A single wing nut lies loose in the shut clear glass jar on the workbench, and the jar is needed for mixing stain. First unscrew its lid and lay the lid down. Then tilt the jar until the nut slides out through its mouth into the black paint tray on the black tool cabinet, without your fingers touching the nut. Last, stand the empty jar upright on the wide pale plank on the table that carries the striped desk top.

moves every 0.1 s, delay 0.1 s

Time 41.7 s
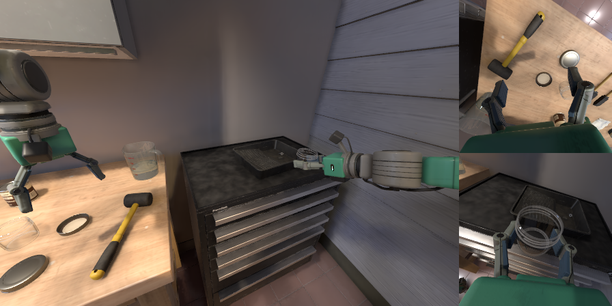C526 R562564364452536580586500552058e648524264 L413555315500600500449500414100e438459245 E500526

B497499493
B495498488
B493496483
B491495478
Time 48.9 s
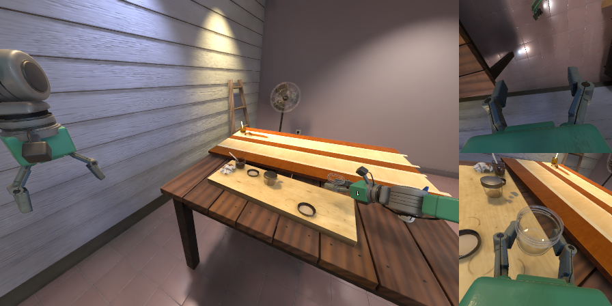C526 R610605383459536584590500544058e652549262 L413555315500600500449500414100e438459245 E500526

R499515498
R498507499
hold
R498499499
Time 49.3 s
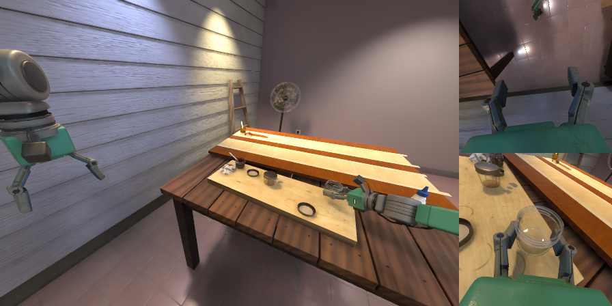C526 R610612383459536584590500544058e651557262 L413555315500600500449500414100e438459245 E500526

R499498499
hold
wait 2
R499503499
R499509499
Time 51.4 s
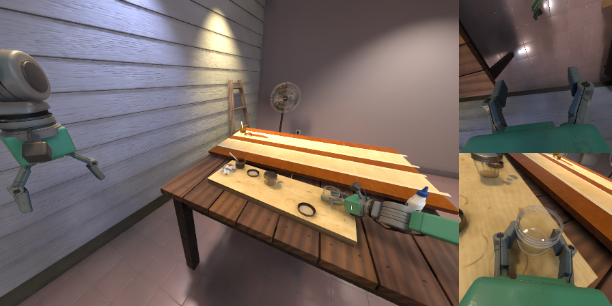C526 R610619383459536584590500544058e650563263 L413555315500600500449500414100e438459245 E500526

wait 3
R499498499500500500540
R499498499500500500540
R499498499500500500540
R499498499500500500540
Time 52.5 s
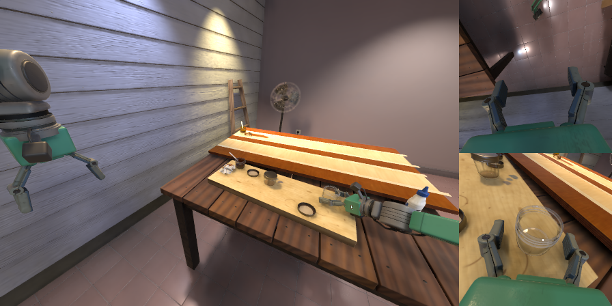C526 R610619383459536584590500544099e650563262 L413555315500600500449500414100e438459245 E500526

hold
R500494496
R502488492
R506480487
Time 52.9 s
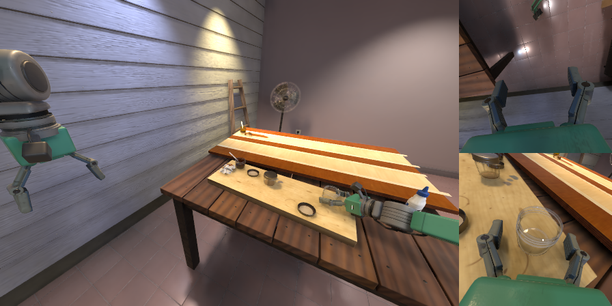C526 R610618382459536584590500544101e650563262 L413555315500600500449500414100e438459245 E500526

R507474482
R510466478
R511461474500500499500
R510463476
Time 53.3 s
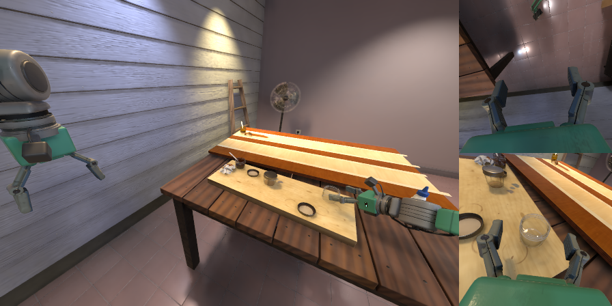C526 R614606374459536584590500543101e655554255 L413555315500600500449500414100e438459245 E500526

R508469480
R507476484
R505482488
R503487492
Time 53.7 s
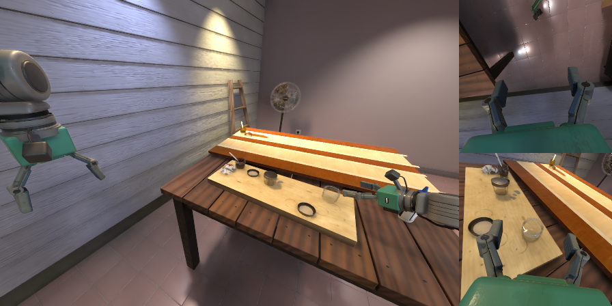C526 R618595366460536584590500543101e658543245 L413555316500600500449500414100e438459245 E500526

hold
hold
hold
hold
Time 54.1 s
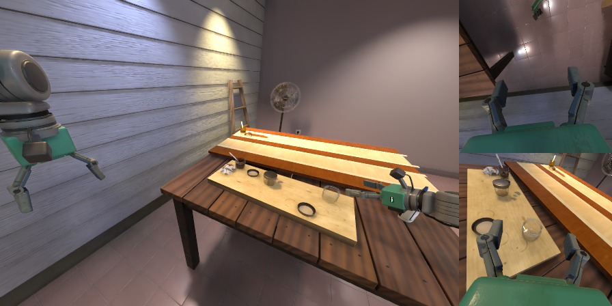C526 R618593365459536584590500544101e658541243 L413555316500600500449500414100e438459245 E500526

hold
hold
R499496499
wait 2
R500498499
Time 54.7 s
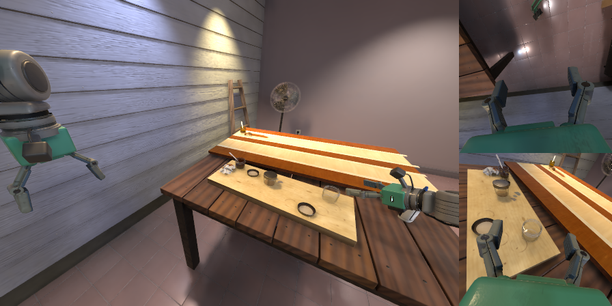C526 R618593365459536584590500544101e658541243 L413555316500600500449500414100e438459245 E500526

hold
hold
hold
hold
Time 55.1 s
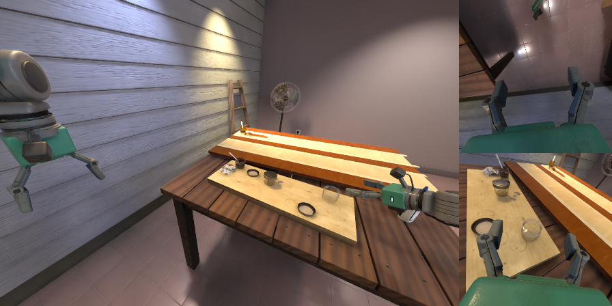C526 R619593365459536584590500544101e658541243 L413555316500600500449500414100e438459245 E500526

hold
hold
hold
hold
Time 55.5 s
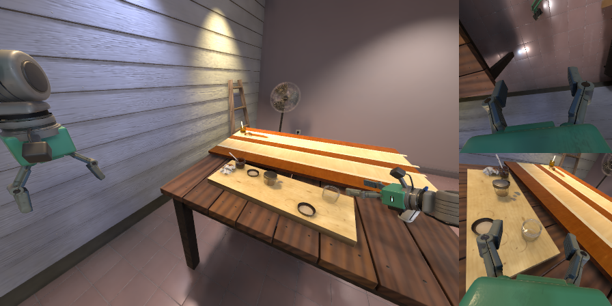C526 R619593365459536584590500544101e658541243 L413555316500600500449500414100e438459245 E500526

hold
hold
hold
hold
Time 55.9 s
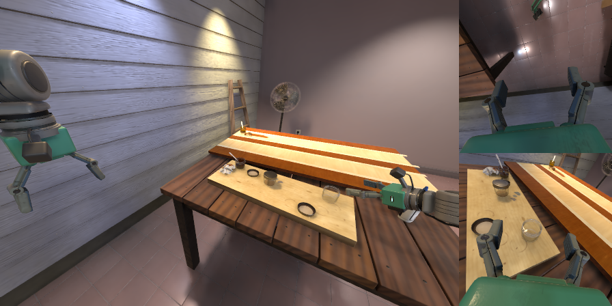C526 R619593365459536584590500544101e658541243 L413555316500600500449500414100e438459245 E500526

done
